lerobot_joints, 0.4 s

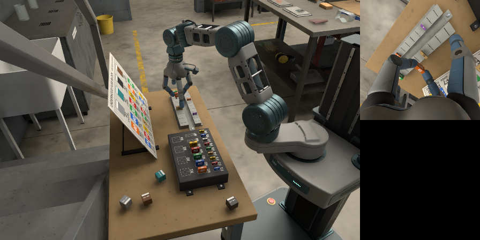R joints 26 48 26 83 -1 71 -57, 332 -486 103, 1 -1 -100, 96 -28 1, 23, tips 0 -21 156, 98 0 156, 0 20 156, -98 0 156. Torso joints 551. Base. Camera 760 437 745, -33 -71 -62, -89 46 -5
{"j1.pos": 25.8, "j2.pos": 48.0, "j3.pos": 25.9, "j4.pos": 82.9, "j5.pos": -0.7, "j6.pos": 70.6, "j7.pos": -57.0, "grip.pos": 14, "thumb_x.pos": 0.0, "thumb_y.pos": -21.3, "thumb_z.pos": 155.8, "index_x.pos": 98.1, "index_y.pos": 0.0, "index_z.pos": 155.7, "middle_x.pos": 0.0, "middle_y.pos": 20.2, "middle_z.pos": 156.5, "ring_x.pos": -97.7, "ring_y.pos": 0.0, "ring_z.pos": 155.7, "t1.pos": 551.2, "forward.pos": 0.0, "left.pos": 0.0, "turn_left.pos": 0.0}

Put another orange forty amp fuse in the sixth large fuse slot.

{"j1.pos": 14.6, "j2.pos": 54.0, "j3.pos": 14.3, "j4.pos": 99.9, "j5.pos": -0.3, "j6.pos": 65.8, "j7.pos": -52.2, "grip.pos": 5, "thumb_x.pos": 0.0, "thumb_y.pos": -0.1, "thumb_z.pos": 144.4, "index_x.pos": 97.9, "index_y.pos": 0.0, "index_z.pos": 155.8, "middle_x.pos": 0.0, "middle_y.pos": -12.5, "middle_z.pos": 134.7, "ring_x.pos": -97.0, "ring_y.pos": 0.0, "ring_z.pos": 156.1, "t1.pos": 551.2, "forward.pos": 0.0, "left.pos": 0.0, "turn_left.pos": 0.0}
